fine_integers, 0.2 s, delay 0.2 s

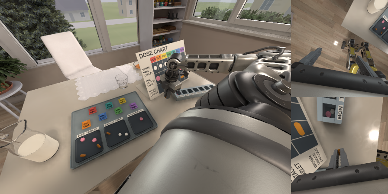R 269 -447 827, 0 0 -100, -97 23 0, 8. L 221 337 1107, 0 0 -100, 0 -100 0, 110. Base. Head -48 46. Camera 94 -60 1234, 47 -52 -72, -74 -67 0
26946,-44660,82715,-19432,24673,-42,775,22121,33709,110750,31411,-5,17,11000,0,0,0,-8395,7997

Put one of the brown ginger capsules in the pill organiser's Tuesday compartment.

24407,-54417,82477,-16376,26824,-61,553,22139,33717,110740,31412,-4,19,11000,8,-7,-4,-8386,7997
